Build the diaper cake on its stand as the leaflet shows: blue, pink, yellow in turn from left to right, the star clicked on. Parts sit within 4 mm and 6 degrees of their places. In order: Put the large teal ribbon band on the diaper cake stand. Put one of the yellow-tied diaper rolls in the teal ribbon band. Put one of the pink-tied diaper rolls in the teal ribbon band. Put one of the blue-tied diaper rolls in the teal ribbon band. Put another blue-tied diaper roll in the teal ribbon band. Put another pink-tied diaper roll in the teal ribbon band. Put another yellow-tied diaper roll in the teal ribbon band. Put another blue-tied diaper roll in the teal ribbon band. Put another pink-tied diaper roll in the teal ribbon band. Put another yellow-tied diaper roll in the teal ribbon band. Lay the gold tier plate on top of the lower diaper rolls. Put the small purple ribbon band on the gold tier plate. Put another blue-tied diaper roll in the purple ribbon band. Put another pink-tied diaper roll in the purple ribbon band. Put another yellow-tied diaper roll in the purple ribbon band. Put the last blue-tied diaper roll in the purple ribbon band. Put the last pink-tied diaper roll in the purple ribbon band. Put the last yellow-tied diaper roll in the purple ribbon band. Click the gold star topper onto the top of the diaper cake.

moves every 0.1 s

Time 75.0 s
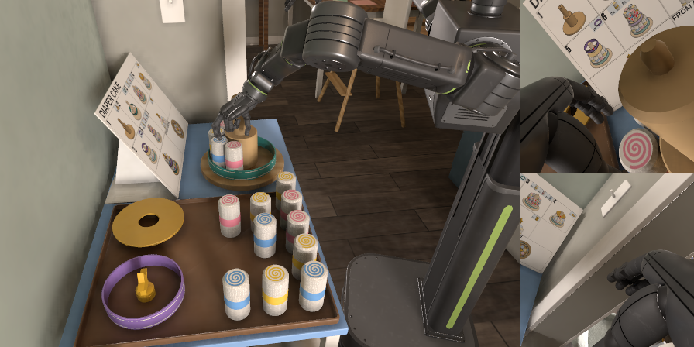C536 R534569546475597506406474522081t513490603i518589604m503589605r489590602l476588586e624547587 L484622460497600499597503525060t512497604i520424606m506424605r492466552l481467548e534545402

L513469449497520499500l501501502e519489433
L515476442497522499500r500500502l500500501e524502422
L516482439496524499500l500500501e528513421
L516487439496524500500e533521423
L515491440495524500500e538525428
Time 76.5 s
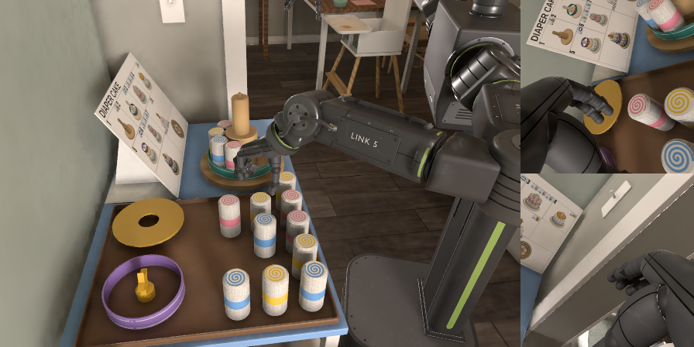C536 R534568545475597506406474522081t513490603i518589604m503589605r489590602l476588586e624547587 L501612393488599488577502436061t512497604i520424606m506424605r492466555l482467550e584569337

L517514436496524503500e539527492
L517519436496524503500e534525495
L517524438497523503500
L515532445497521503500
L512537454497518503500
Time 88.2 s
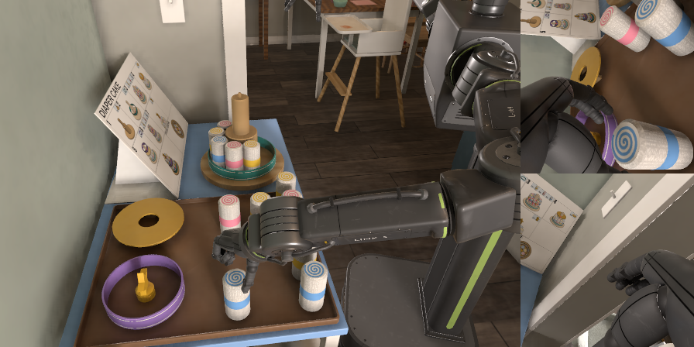C536 R534568545475597506406474522081t513490603i518589604m503589605r489590602l476588586e624547587 L492632355477597487550500413061t512497604i520424605m506424606r492466556l482467550e582570337

hold
hold
hold
L501499501
L501498502
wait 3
L501509501t500497500i500504500m500503500
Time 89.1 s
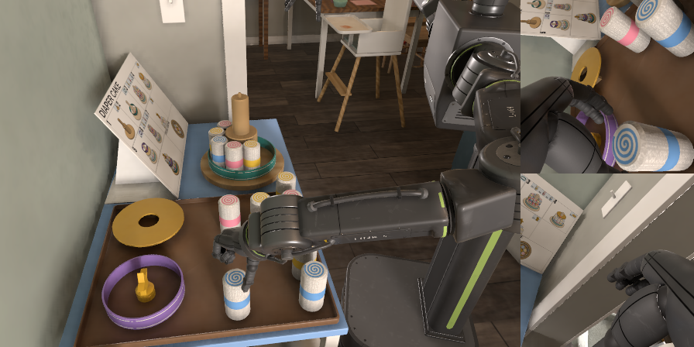C536 R534568545475597506406474522081t513490603i518589604m503589605r489590602l476588586e624547587 L492632355477597487550500413061t512497604i520424605m506424606r492466556l482467550e582570337

L500518501t500491500i500509500m500508500
L500519500t500488500i500512500m500512500
L501512500t501495500i499502500m500502499r500500499
L501505500499500500500i500501500m500502499r500500499
L502500501t501499500i500502500m500502500
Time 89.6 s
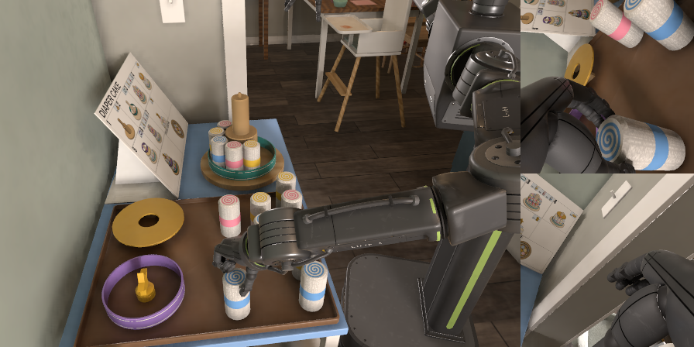C536 R534568545475597506406474522081t513490603i518589604m503589605r489590602l476588586e624547587 L492638355477597487550500413045t513490604i520432605m506432605r492466555l482467550e581571338

L501490501t500494500i500505500m500506500r500500499l501500499
L501479500500501500500t500489499i499507500m500507499r500500497l501500498
L501464500500503500500t501487499
L501453502500505500500t501486498i499507499m499506498l500500498
L502449509500505500500r500500498l500500498
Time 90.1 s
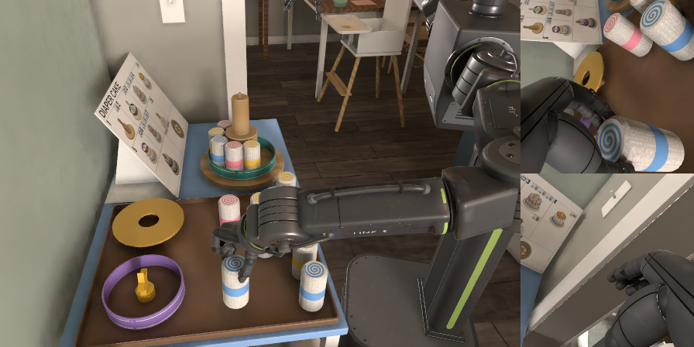C536 R534568545475597506406474522081t513490603i518589604m503589605r489590602l476588586e624547587 L491626356477596487547500412042t513489605i520434605m505435605r492466552l482467547e583570337

L503451519500505500500m500506499r500500498
L505457534500505500500t501487498r500500498l501499498
L507462549500505500500
L508469560500506500500r500500498l500500498
L509475566500507500500
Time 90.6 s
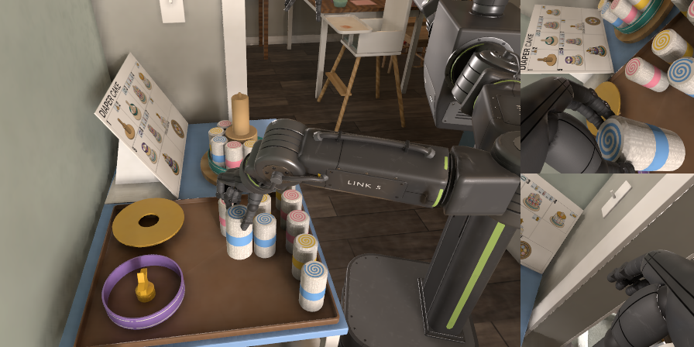C536 R534568545475597506406474522081t513490603i518589604m503589605r489590602l476588586e624547587 L493610372476596489540499409042t513488604i520434605m505435605r492466549l482466545e583568337

L510481569500507499500
Re500501500 L510485570501507499500e480489508
L510487571501507500500r500499499l500499499
L510488571501508500500
L510489571501508500500
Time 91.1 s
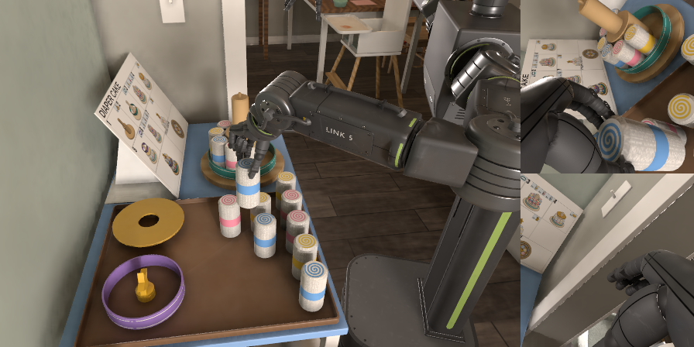C536 R534568545475597506406474522081t513490603i518589604m503589605r489590602l476588586e624547587 L497605401476597491531499405042t513488604i520434605m505435605r492466548l482465543e575564341

L510490571501508500500
L510489571501508500500r500499499
L510489571501508500500e464479527
L510489571501508500500e463476532
L510489571500508500500
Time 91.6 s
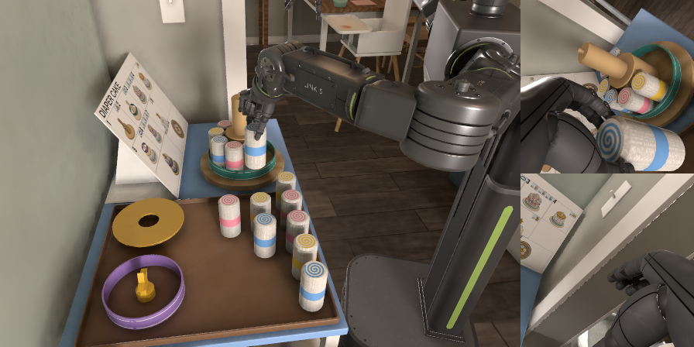C536 R534568545475597506406474522081t513490603i518589604m503589605r489590602l476588586e624547587 L500601430475597494520499402042t513488604i520434605m505435605r492465547l482465543e561557350

L510489571500508500500
L509490571501508500500
L509493571501507500500
L509496571501507500500e468484550
L509505567501506501500e471488550
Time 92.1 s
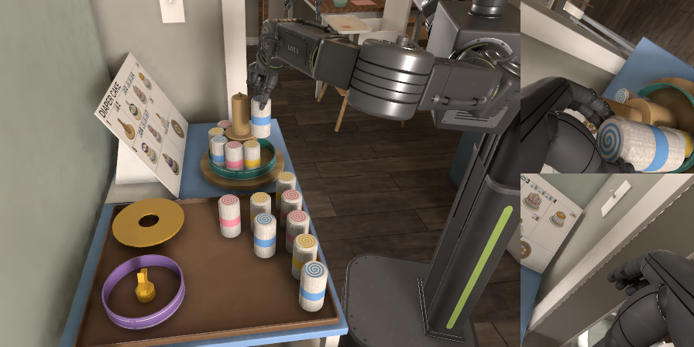C536 R534568545475597506406474522081t513490603i518589604m503589605r489590602l476588586e624547587 L503598459475597496510499401042t513488604i520434605m505435605r492465547l482465543e547549368

L509513559501505501500e475494547
L507523545501504501500e480502537
L505527529501503500500e485508527
L503521515501502500500
L501512506
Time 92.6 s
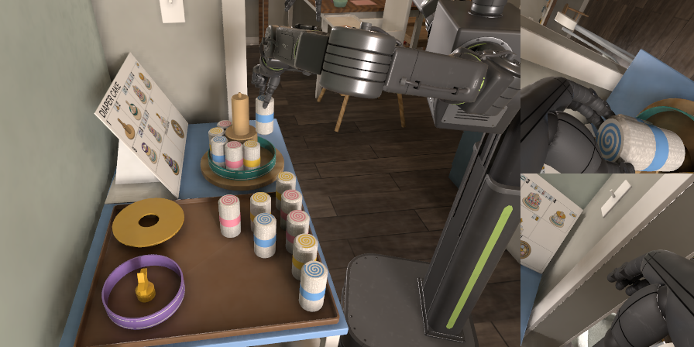C536 R534569545475597506406474522081t513490603i518589604m503589605r489590602l476588586e624547587 L505606474475597498505499400042t513488604i520434605m505435605r492465547l482465543e539549382

L501504501
hold
hold
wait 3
L500500497
hold
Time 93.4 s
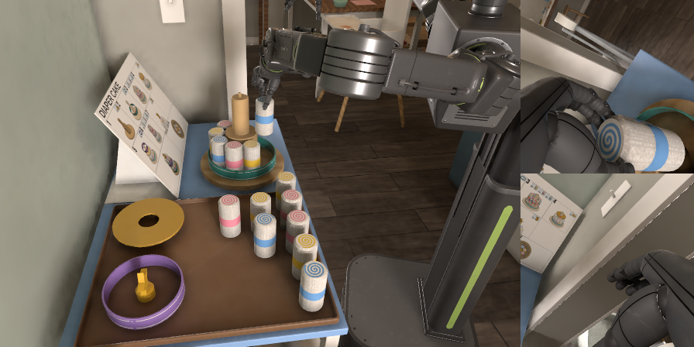C536 R534568545475597506406474522081t513490603i518589604m503589605r489590602l476588586e624547587 L505607474474597498505500400042t513488604i520434605m505435605r492465547l482465543e538549382

Lt500487498r499499500
hold
hold
L502511498501500500500
L502524498502500499500
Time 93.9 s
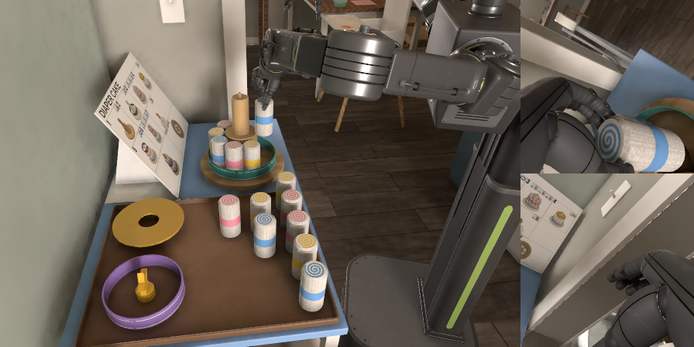C536 R534568545475597506406474522081t513490603i518589604m503589605r489590602l476588586e624547587 L505607474474597498505500400042t512488604i520434605m505435605r491464547l482465543e538550382

L502539498
L501547498e494521504
L501547498e494519506
L501542499
L501535498
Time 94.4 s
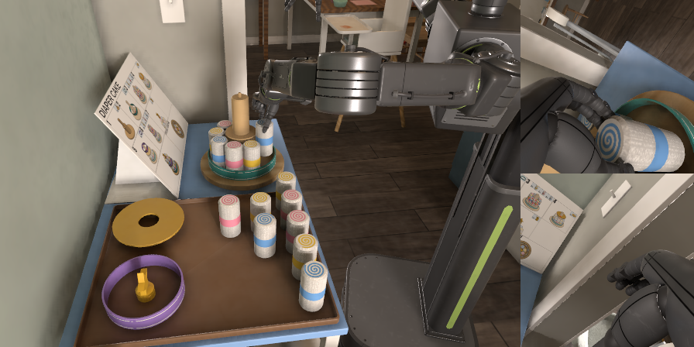C536 R534569545475597506406474522081t513490603i518589604m503589605r489590602l476588586e624547587 L505623473476597500505501400042t512488604i520434605m505435605r491464547l482465543e536557383

L501529498
L501522497
L501517497
L501510497
hold
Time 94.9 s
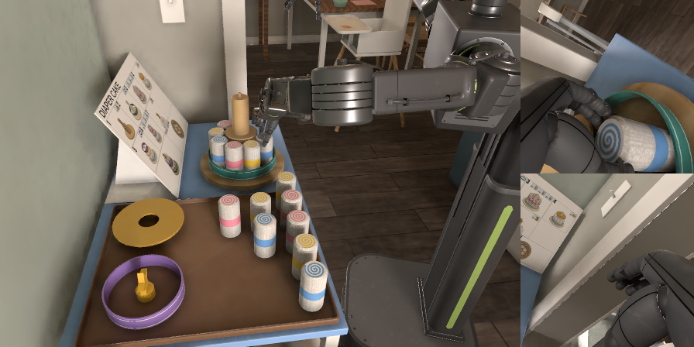C536 R534568545475597506406474522081t513490603i518589604m503589605r489590602l476588586e624547587 L505634473476597500505501400042t512488604i520434605m505435605r491464547l482465543e535562384

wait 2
L501500499t501491499i500505500m500505499
L501501500t500497500i500502500m500502500
Lt500501500i500499500m500499500
L501500499t500501500i500499500
L501496499t500501500i500498500m500498500
L501490499t500502500i500497500m500497500
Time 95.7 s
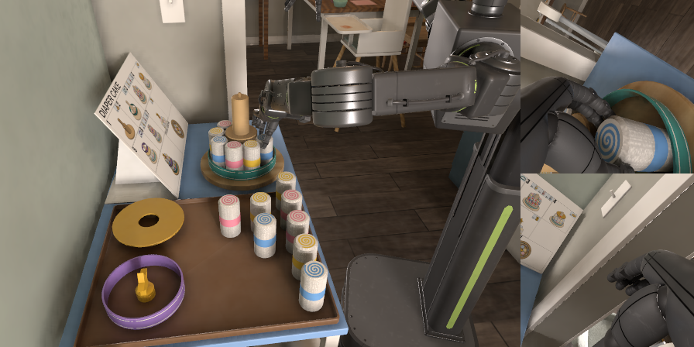C536 R534569545475597506406474522081t513490603i518589604m503589605r489590602l476588586e624547587 L505634472475597500505501400045t512491604i520432605m505433605r491464547l482465543e535563384

L501483499t500505500i500494500m500494500r500501501l500500501
L501477499t501507500i500492500m500492500r500501504l500501503
L499472495r500501503
L497468488i500497500r500501505l501501504e507484488
L492468472t500501500l501501503
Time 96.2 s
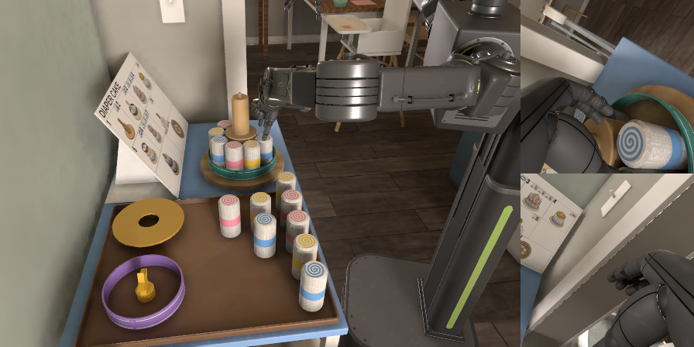C536 R534568545475597506406474522081t513490603i518589604m503589605r489590602l476588586e624547587 L504626471475597500505501400061t513497604i520424606m506425605r491466551l482466546e537559381

L488471457r500501504l501501503
L483477444500499500500r500500502
L481482437r500500502
L479489433500498500500l500500501e526508460
L479494432e526509464
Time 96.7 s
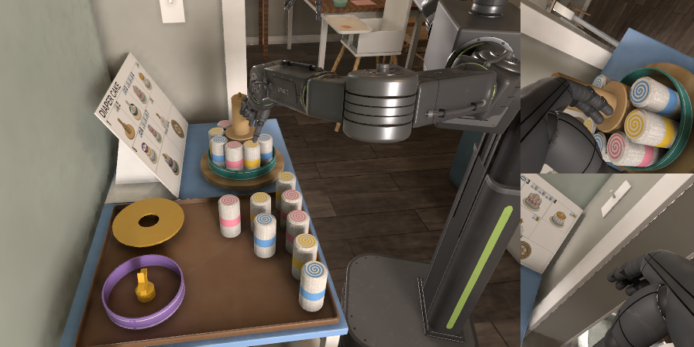C536 R534568545475597506406474522081t513490603i518589604m503589605r489590602l476588586e624547587 L498616450475597500506502400061t513498604i520424606m506424605r491466555l482468550e546558365

L479500431499498501500e525512468
L479506432e524512472
L479513432
L479518435499498500500
L482525441
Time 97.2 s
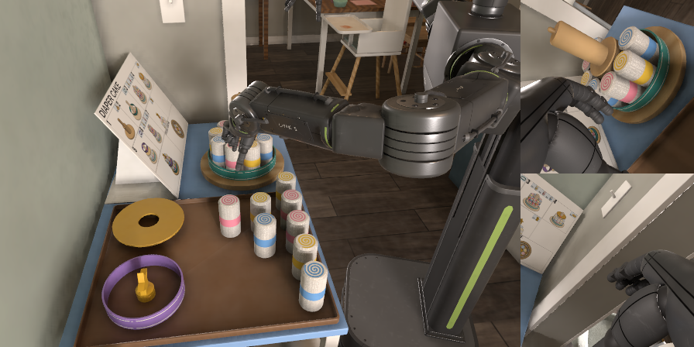C536 R534568545475597506406474522081t513490603i518589604m503589605r489590602l476588586e624548587 L489619423474597499508501400061t513498604i520424606m506424605r491466556l482468550e556564354

L485530449
L490533464499499501500
L494531479499499501500
L498522491
hold
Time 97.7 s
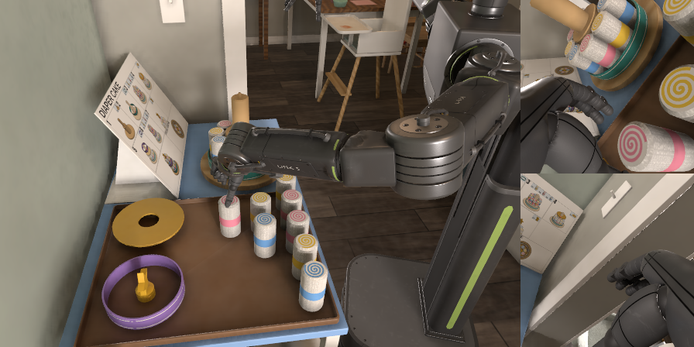C536 R534568545475597506406474522081t513490603i518589604m503589605r489590602l476588586e624548587 L484630409474597498509501400061t513498604i520424606m506424605r491466556l482468550e558569352

hold
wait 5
L501499501
hold
hold
hold
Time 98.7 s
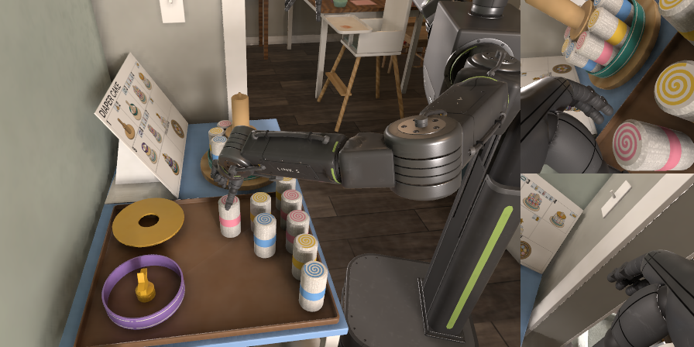C536 R534568545475597506406474522081t513490603i518589604m503589605r489590602l476588586e624548587 L484632409474597498510500400061t513498604i520424606m506424605r491466556l482468550e557570352

L502508500t500497500i500502500m500503500
L503516500t500491500i500507500m500508500e496502503
L503517500t500488500i500511500m500512500
L502511500i500510500m500505500
Lt500496500i500504500m500505500
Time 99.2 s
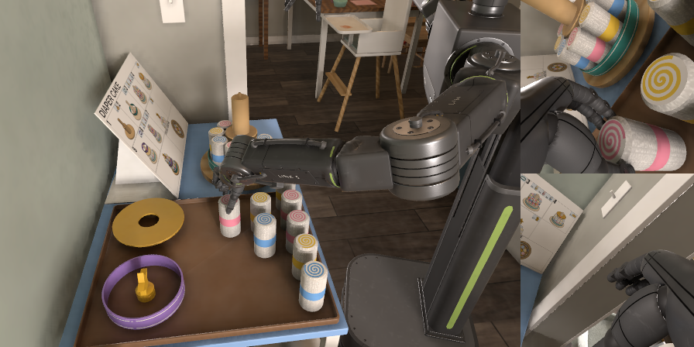C536 R534568545475597506406474522081t513490603i518589604m503589605r489590602l476588586e624547587 L485637409474597498510500400044t512489605i520433606m505433606r491466556l482468550e557570352

L501500500t500498500i499500500m500502500
L501492500500499500500t501493500i499502500m500504499r500500499l500500499
L501481500500498500500t502488498i499504499m500506498r500500497l501500498
L501466500500495500500t501488498i500505499
L502454501500492500500t501487498i500507499m500508498l501499498
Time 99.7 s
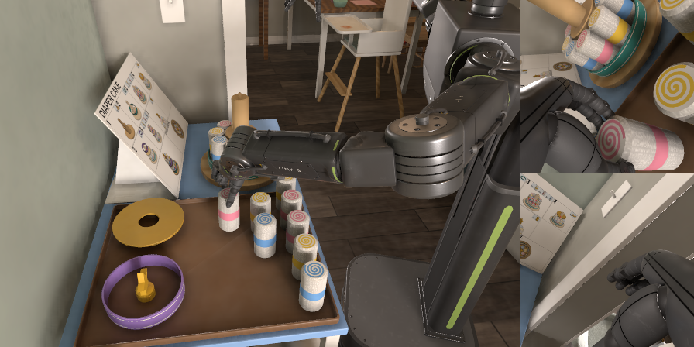C536 R534568545475597506406474522081t513490603i518589604m503589605r489590602l476588586e624547587 L485631409474597497513500401042t513488604i520433605m505434605r491466553l482467548e558569351

L503449507500491500500r500500498l501500498
L506449516500491500500r500500498
L510453530500490500500t500487499r500500498l500500498e497480504
L514457543500489500500e492478509
L517463554500488500500m500507499r500500498l500500498e487475515
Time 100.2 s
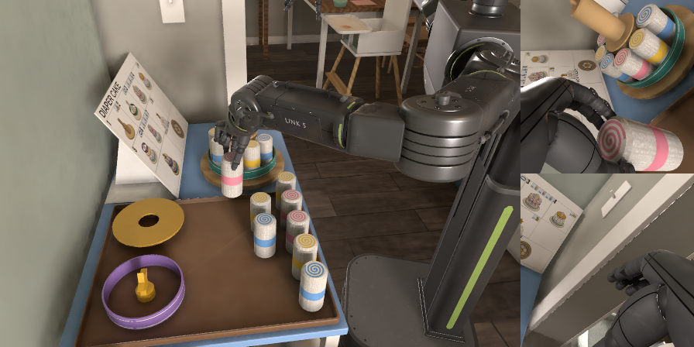C536 R534568545475597506406474522081t513490603i518589604m503589605r489590602l476588586e624547587 L487612419475597493527500404042t513489605i521434605m505435605r492466551l482467546e559562351

L520469560500488500500
L521475563500487500500
L521478565501487500500r500499498l500499499
L520481566501486500500
L520483566501486500500e472474545
